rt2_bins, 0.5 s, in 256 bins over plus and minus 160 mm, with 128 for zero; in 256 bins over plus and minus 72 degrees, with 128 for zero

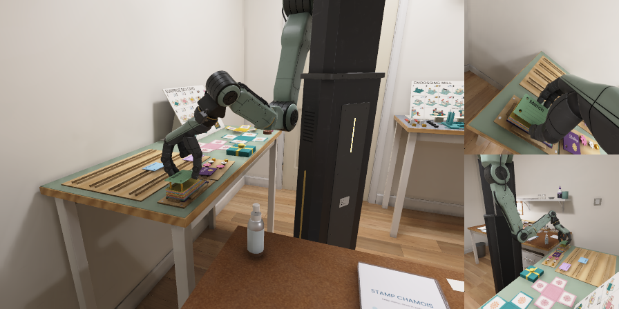R -15 498 70, -1 -1 -100, 79 61 -1, 51, tips 21 20 149, 31 90 150, 8 90 150, -13 52 67. Base. Camera -705 721 342, 84 -46 -30, -49 -87 -1

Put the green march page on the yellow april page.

0 128 128 121 128 128 128 174 128 128 128 128 128 128 128 128 128 128 128 128 128 128 128
